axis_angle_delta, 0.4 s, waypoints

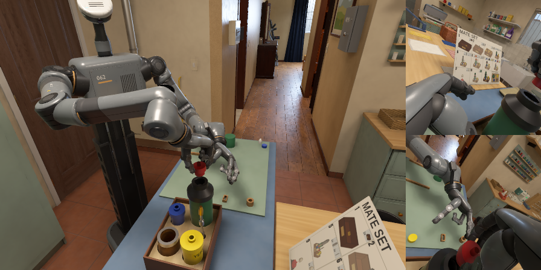R 681 -24 275, 2 6 -100, 1 100 6, 34, tips 17 21 123, 26 71 125, 6 71 124, -14 42 57. L 647 89 160, 22 -85 -49, -97 -25 -1, 96, tips 16 13 122, 29 -104 124, 6 -107 125, -13 -40 66. Base. Camera 1106 -379 663, -66 59 -46, 68 73 -4

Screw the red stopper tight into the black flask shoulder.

right position: 0.2 -0.6 -1.2; rotation: -0.47 0.07 0.88 0.8; gripper: 1.9; thumb: 0.2 2.3 -0.6; index: -0.1 -1.2 -0.2; middle: 0.0 -1.1 -0.3; ring: 0.0 -0.1 0.0
left position: 0.9 -3.6 -4.3; rotation: -0.84 -0.17 0.52 10.5; thumb: 0.0 0.0 0.0; index: 0.0 -0.2 0.0; middle: 0.0 0.0 0.0; ring: 0.0 0.0 0.0
base: 0.0 0.0 0.0
